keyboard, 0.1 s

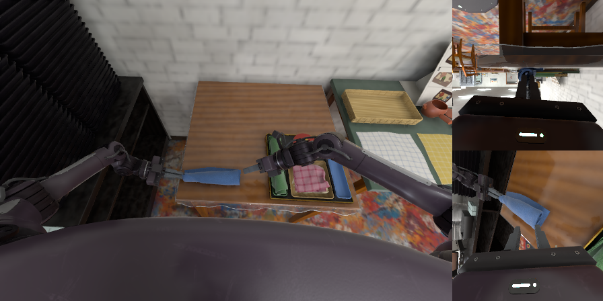R 88 624 272, -71 71 4, 65 63 43, 30. L -193 704 282, 93 37 -5, 9 -8 99, 4. Base. Head 3 60. Camera 1432, 0 87 50, 100 0 0

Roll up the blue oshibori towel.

R> i6 q7
